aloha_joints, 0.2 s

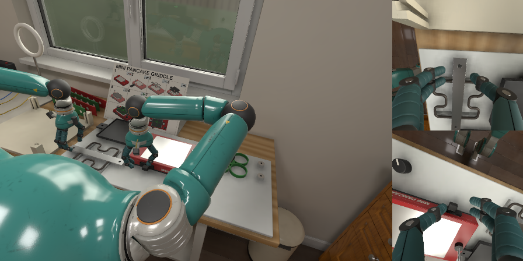R joints 126 51 -82 122 103 -81 -16, 375 -30 89, 1 1 -100, -40 92 1, 42, tips 0 -29 145, 12 30 146, -12 30 146. L joints 131 94 -106 128 -78 75 56, 403 285 63, -1 0 -100, 100 -2 -1, 46, tips 0 32 146, 12 -31 146, -12 -31 146. Torso joints 385. Base. Camera -126 -317 636, 81 16 -56, 26 -96 11
[2.295, 1.647, -1.850, 2.240, -1.369, 1.309, 0.970, 0.36, 0.000, 0.032, 0.146, 0.012, -0.031, 0.146, -0.012, -0.031, 0.146, 2.203, 0.888, -1.426, 2.130, 1.792, -1.416, -0.275, 0.33, 0.000, -0.029, 0.145, 0.012, 0.030, 0.146, -0.012, 0.030, 0.146, 0.385, 0.000, 0.000, 0.000]

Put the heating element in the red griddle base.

[2.295, 1.648, -1.849, 2.240, -1.369, 1.309, 0.970, 0.36, 0.000, 0.032, 0.146, 0.012, -0.031, 0.146, -0.012, -0.031, 0.146, 2.199, 0.781, -1.389, 2.013, 1.802, -1.458, -0.585, 0.35, 0.000, -0.032, 0.146, 0.012, 0.030, 0.146, -0.012, 0.031, 0.146, 0.385, 0.000, 0.000, 0.000]
